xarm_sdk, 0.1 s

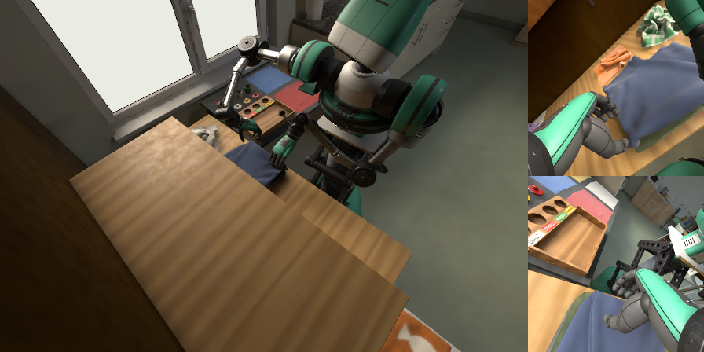R 270 -383 113, 5 -1 -100, -95 32 -5, 47, tips 15 16 125, 21 78 125, 4 78 125, -12 78 121, -28 80 109. L 292 -172 111, 3 -1 -100, -99 16 -3, 47, tips 15 -15 124, 21 -78 125, 4 -78 125, -12 -78 122, -28 -80 109. Base. Camera 824 254 949, -41 -41 -81, -65 76 -6
right.set_servo_cartesian([270.3, -382.5, 112.5, -177.0, 0.3, -108.5])
right.set_gripper_position(414)
right.move_thumb(14.8, 16.0, 124.5)
right.move_index(21.0, 78.0, 125.0)
right.move_middle(4.0, 77.6, 125.4)
right.move_ring(-12.3, 78.1, 121.5)
right.move_little(-27.5, 79.7, 109.2)
left.set_servo_cartesian([292.0, -172.2, 110.6, -178.4, -0.2, -99.0])
left.set_gripper_position(420)
left.move_thumb(15.1, -15.5, 124.0)
left.move_index(20.9, -77.9, 125.3)
left.move_middle(4.2, -77.8, 125.2)
left.move_ring(-12.3, -78.0, 121.5)
left.move_little(-27.7, -80.3, 109.2)
base.move(0.0, 0.0, 0.0)

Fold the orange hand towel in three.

right.set_servo_cartesian([283.2, -387.0, 123.1, -178.1, 0.4, -117.8])
right.set_gripper_position(413)
right.move_thumb(14.7, 15.3, 124.5)
right.move_index(21.2, 78.3, 125.0)
right.move_middle(4.0, 78.1, 125.4)
right.move_ring(-12.9, 77.8, 121.6)
right.move_little(-27.6, 79.8, 109.2)
left.set_servo_cartesian([306.8, -167.3, 120.5, -179.0, -0.4, -100.7])
left.set_gripper_position(423)
left.move_thumb(14.6, -14.8, 124.2)
left.move_index(21.0, -78.3, 125.6)
left.move_middle(4.1, -78.2, 125.3)
left.move_ring(-12.3, -77.9, 121.5)
left.move_little(-27.7, -80.5, 109.2)
